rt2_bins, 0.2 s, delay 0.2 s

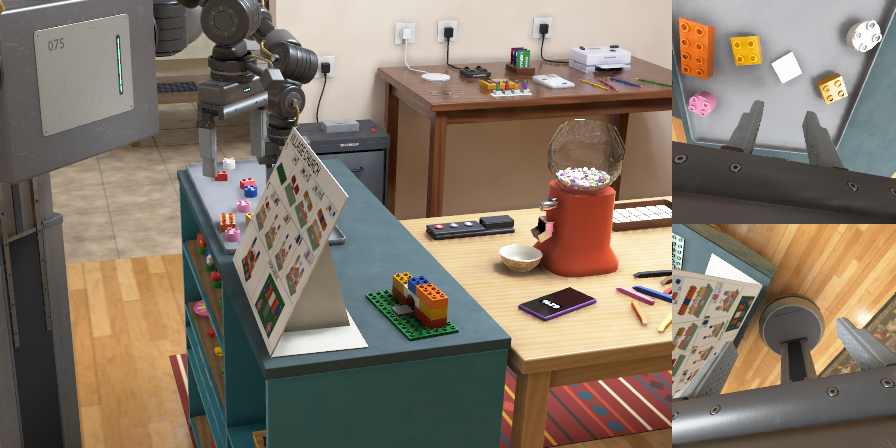R 456 -38 363, 0 0 -100, 0 -100 0, 110. L 172 527 89, 0 0 -100, 75 66 0, 44. Base. Camera 1294 -1184 803, -47 81 -36, 86 51 2

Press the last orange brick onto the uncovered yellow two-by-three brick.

0 128 128 128 128 128 128 0 104 114 123 128 128 126 152 128 128 128
